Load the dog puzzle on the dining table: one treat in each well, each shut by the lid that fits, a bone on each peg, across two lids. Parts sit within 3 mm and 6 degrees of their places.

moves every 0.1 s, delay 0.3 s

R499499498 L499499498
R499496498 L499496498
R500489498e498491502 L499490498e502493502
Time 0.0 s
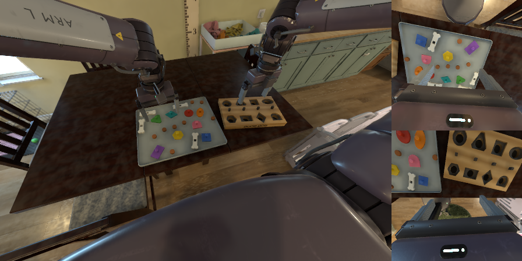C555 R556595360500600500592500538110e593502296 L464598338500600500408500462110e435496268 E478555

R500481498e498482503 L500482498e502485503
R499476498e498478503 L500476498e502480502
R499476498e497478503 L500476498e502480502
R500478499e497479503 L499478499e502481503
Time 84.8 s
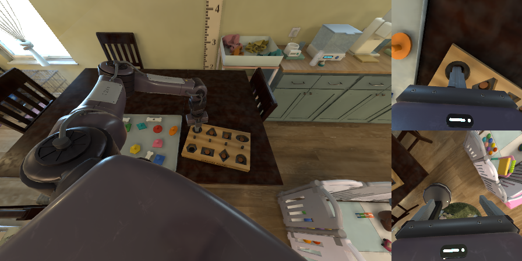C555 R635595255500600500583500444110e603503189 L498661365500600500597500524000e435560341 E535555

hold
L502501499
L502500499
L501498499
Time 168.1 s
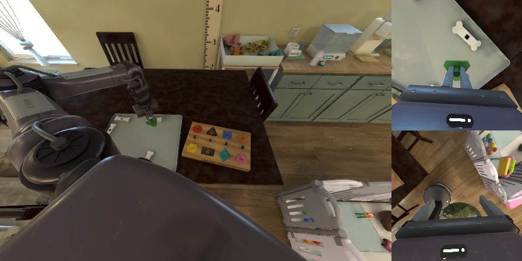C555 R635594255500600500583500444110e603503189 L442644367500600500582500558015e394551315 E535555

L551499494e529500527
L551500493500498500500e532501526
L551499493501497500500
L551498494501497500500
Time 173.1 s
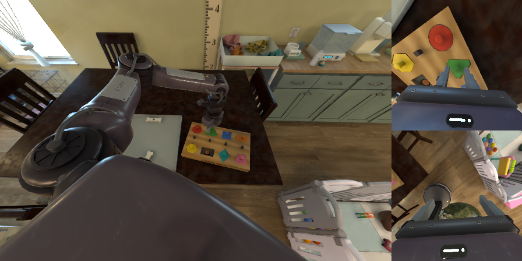C555 R635595255500600500583500444110e602503189 L514650359500600500574500567035e446555343 E535555

L448500484
L449501484500499500500
L449500485
L448500484
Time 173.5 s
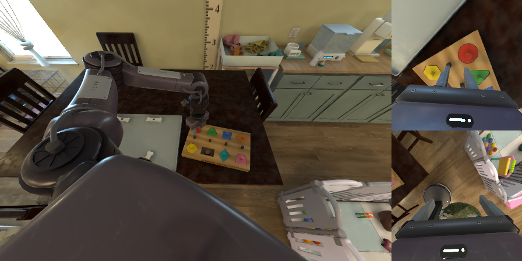C555 R635595255500600500583500444110e603503189 L493648352500600500574500567035e425553338 E535555

L448500484
L448500484
L449499484
L449499484
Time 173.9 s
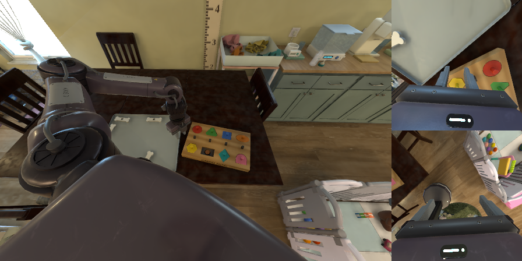C555 R635595255500600500583500444110e603503189 L470648345500600501573499568035e404552326 E535555

L449500485e468498453
Re500502503 L449500485e472501451
L450499484499499500500e477499450
L449499484e482495450
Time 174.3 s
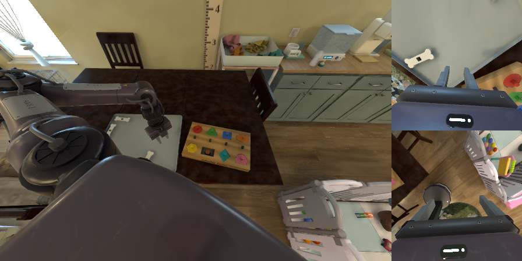C555 R635594255500600500583500444110e603503189 L448648339500600501573499568035e388550306 E535555

L448500484e486495451
L449500485
L449500485
L449500484
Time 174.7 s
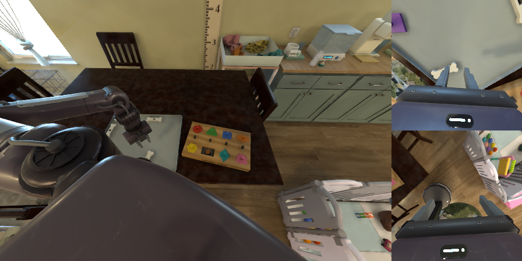C555 R635594255500600500583500444110e604503190 L426648332500600500573500569035e380549282 E535555

L449501484e500491463
L450502484e502495470
L452504485500499500500e503496478
L455507486
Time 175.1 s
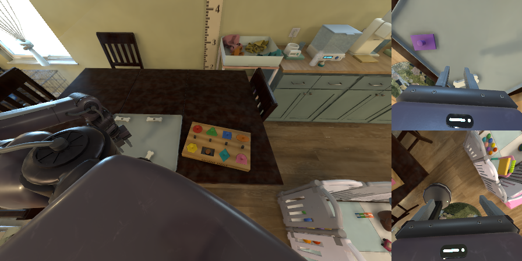C555 R635594255500600500583500444110e604503190 L403648325500600500573500569035e379545264 E535555

L465510490
L476512492
L487512495
L495509497
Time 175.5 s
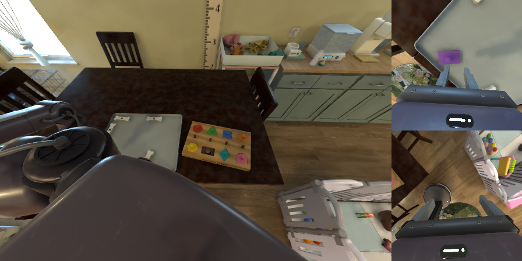C555 R635593256500600500583500444110e603502190 L385650320501600500572500569035e380542257 E535555

L499504499
hold
L500499499
hold
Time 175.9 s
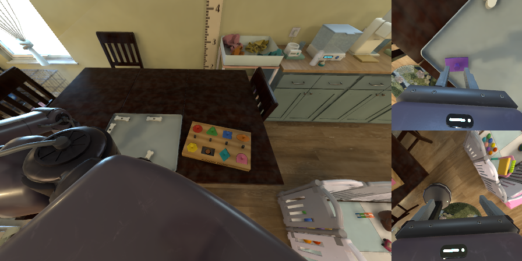C555 R635593255500600500583500444110e603502190 L381654318500600500572500569035e380542258 E535555

hold
hold
L501500499
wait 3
L500505498
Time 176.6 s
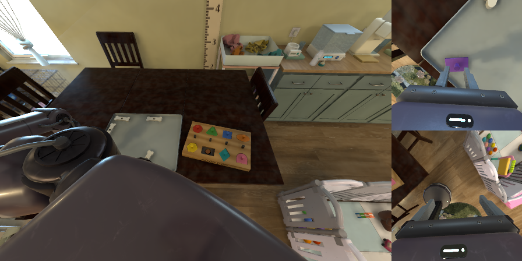C555 R635593255500600500583500444110e603502190 L381654318500600500572500569035e380542258 E535555

L500511498
L500514499501499500500e499510503
L500513499
L500510499
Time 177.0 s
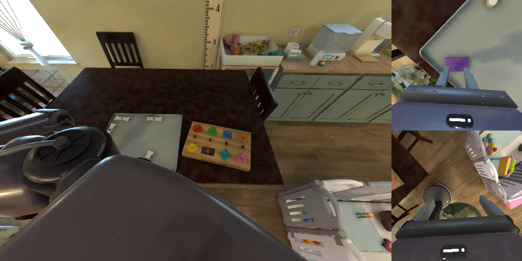C555 R635593256500600500583500444110e603502190 L382657318500600500572500569035e380543259 E535555

L500506499
hold
L500500499
hold
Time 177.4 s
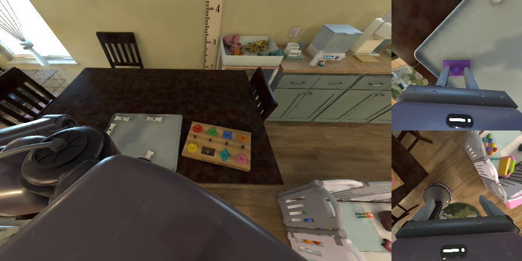C555 R635594255500600500583500444110e604502190 L382662318500600500572499570035e379546260 E535555

hold
L500499499500500500477
hold
hold
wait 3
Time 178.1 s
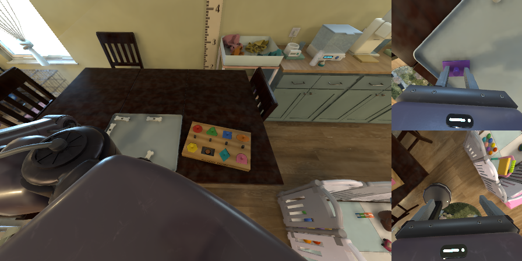C555 R635594255500600500583500444110e604502190 L382662318500600500571500570025e379546260 E535555

L500493499
L500480499500500500496
L506469499500503500500
L517463501500508500500e502487490
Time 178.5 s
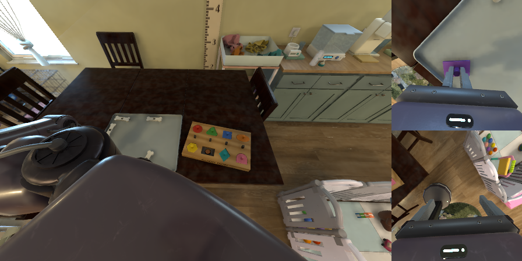C555 R635594255500600500583500444110e604502190 L382662318500600500572500570015e379546259 E535555

L529467504500511500500e501491495
L541478506500513500500e500496508
L548489507499513500500e497501515
L550496507500512500500e497506522
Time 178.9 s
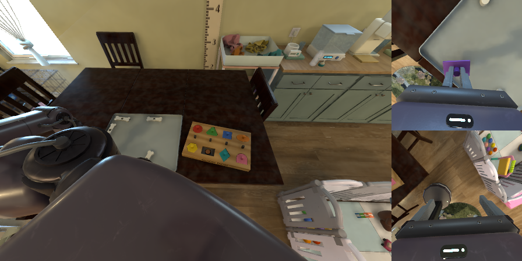C555 R635595256500600500583500444110e604503190 L387649319500600501577500564015e380542256 E535555

L551500507500512500500
L550500505500512500500
L550499505500512499500
L551499504500513499500
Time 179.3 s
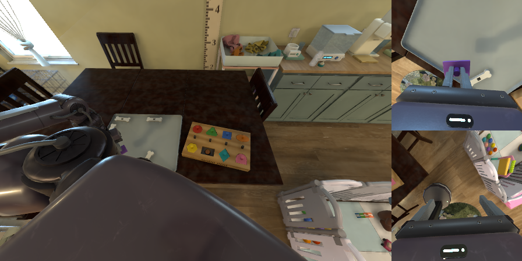C555 R635594256500600500583500444110e604503190 L408645323500600500588500548015e379542265 E535555

L551499504500513500500e507512549
L551500504500512500500e511513551
L550500504500512499500
L550499503500512499500
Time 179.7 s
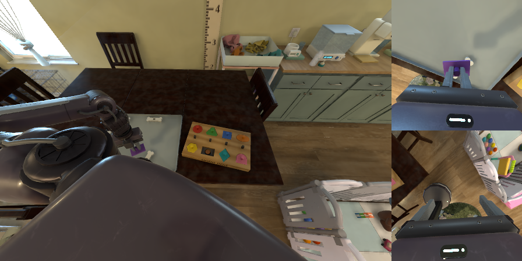C555 R635594255500600500583500444110e604503190 L430644326500600500595500530015e380546284 E535555

L551499502500512500500
L551499501500512500500
L551499501500512500500
L551499501500513500500
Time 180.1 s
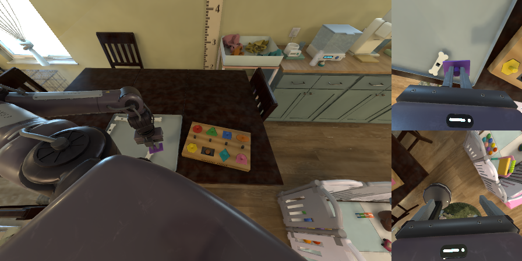C555 R635594255500600500583500444110e603503190 L452644328500600500599500512015e389550308 E535555

L551500500501513499500e550504542
L551500499501512499500e552504536
L550499499500512500500e555500532
L550499498500512500500e558491528
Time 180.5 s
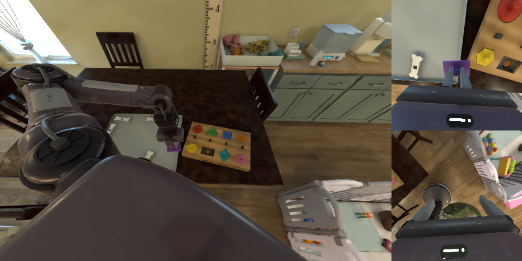C555 R635594255500600500583500444110e603503189 L475644329500600500600500493015e408553329 E535555

L549501499500512499500e557488521
L547505499500513499500
L538512498500510500500
L524518498
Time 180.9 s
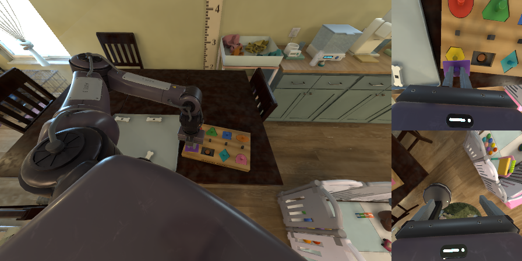C555 R635594255500600500583500444110e603503189 L497645329500600500597500475015e432551341 E535555

L512517499
L503513499
L498507499
L497503500
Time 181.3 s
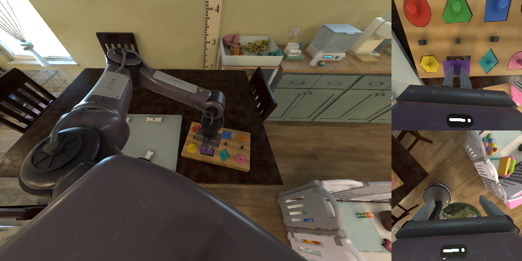C555 R635595255500600500583500444110e602503189 L511651329499600500593501464015e446554343 E535555

L499500500
hold
hold
hold
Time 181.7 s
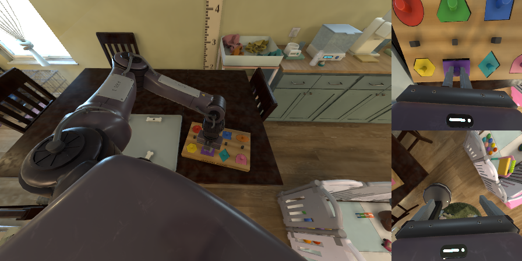C555 R635594255500600500583500444110e603503189 L512654329500600500594500465015e447555343 E535555

L499500500
L499502501
L499503500
L499503499
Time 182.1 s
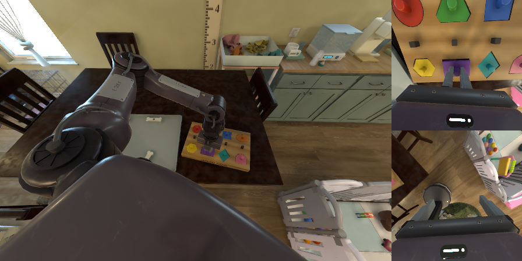C555 R635595255500600500583500444110e603503189 L513654329500600500594500465015e447555343 E535555

L499504499
L499505499
L499505499
L500504499
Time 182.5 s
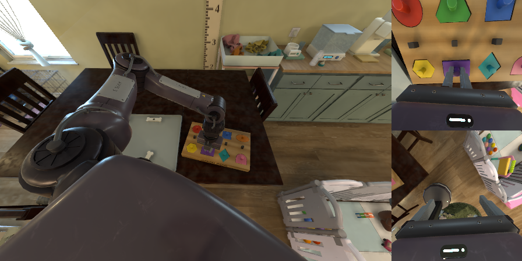C555 R635594255500600500583500444110e603503189 L513655329500600500594500465015e447556343 E535555

hold
hold
hold
L499499500500500500500
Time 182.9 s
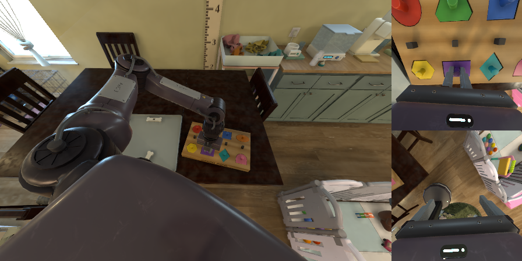C555 R635595255500600500583500444110e603503189 L512657329499600500593501465015e448557343 E535555

hold
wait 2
L499500499500500500519
hold
hold
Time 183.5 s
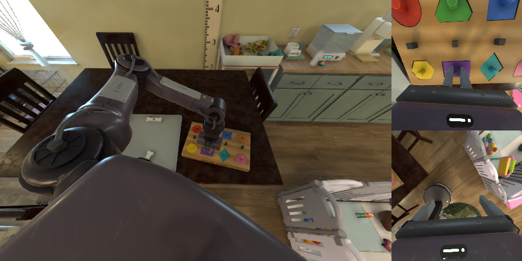C555 R635594255500600500583500444110e603503189 L512657329499600500593501464015e448557343 E535555

hold
hold
hold
L498498499
L497489500500500499500
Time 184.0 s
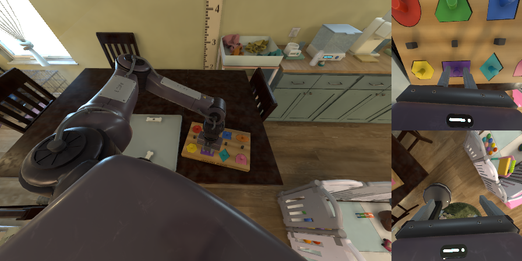C555 R635595255500600500583500444110e603503189 L512657329499600500593501464034e448557343 E535555

L494479501
L480478504500500499500
L463483507
L452491507
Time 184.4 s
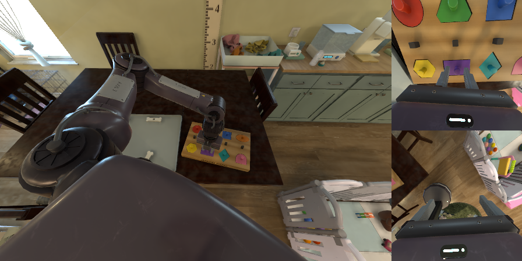C555 R635595255500600500583500444110e603503189 L510651329500600500593500464034e445555343 E535555

L448496506
L447499503500499500500
L448500500
L449500497
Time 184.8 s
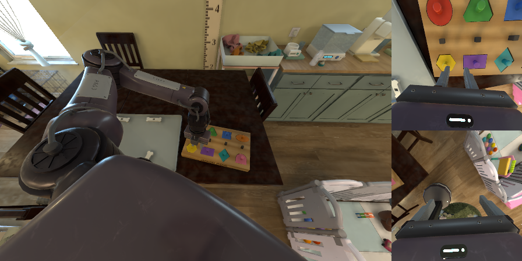C555 R635594255500600500583500444110e603503189 L493648332500600500593500464034e424552338 E535555

L450500495
L449500493
L449500491
L450501488500499500500
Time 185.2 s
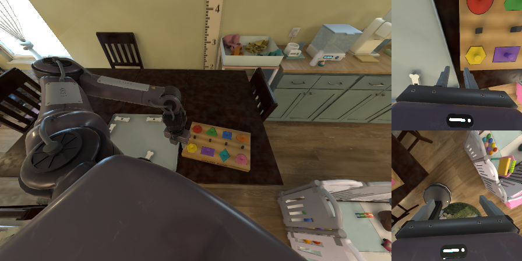C555 R635594255500600500583500444110e603503189 L471648331501600500594500465034e402552324 E535555

L451502486e469500445
L453504484e474499445
L456507483e481496447
L464510484500499501500e488496460
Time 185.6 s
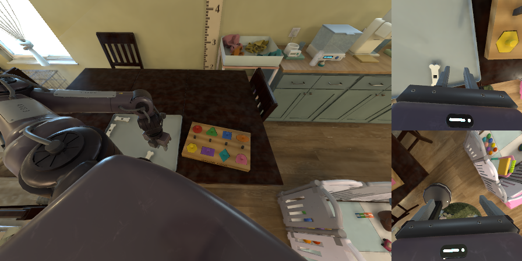C555 R635594255500600500583500444110e603503189 L449648326501600500594499466034e385551300 E535555

L474512488
L485512493
L493509497
L497505498
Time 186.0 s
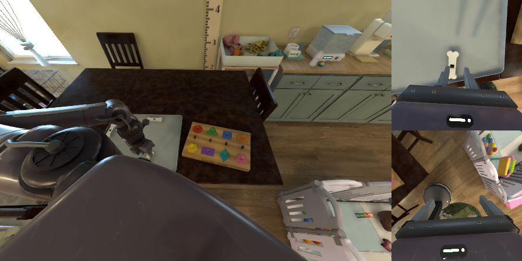C555 R635594255500600500583500444110e604503190 L434653320500600500594500467034e380549282 E535555

L499502498
hold
hold
L500507499500499500503
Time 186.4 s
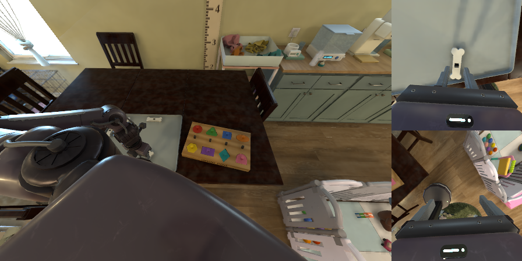C555 R635594255500600500583500444110e604503190 L432655319500600500594500467034e379549281 E535555

L500516500
L500519500
L499517500
L499512499
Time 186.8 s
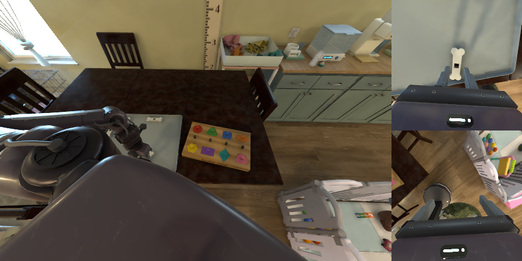C555 R635594255500600500583500444110e604503190 L432659319500600500595500468034e380549284 E535555

L500507499e503498510
Le502497508
L500500499
hold
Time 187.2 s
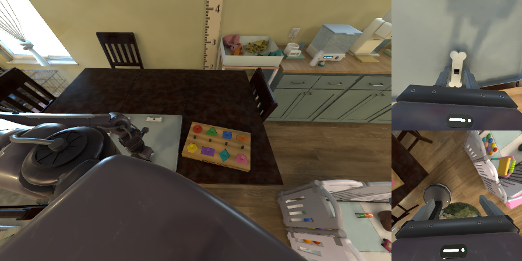C555 R635595255500600500583500444110e604503190 L432665319500600500595500468037e381549288 E535555

hold
L499500499500500500484
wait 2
L500499499
hold
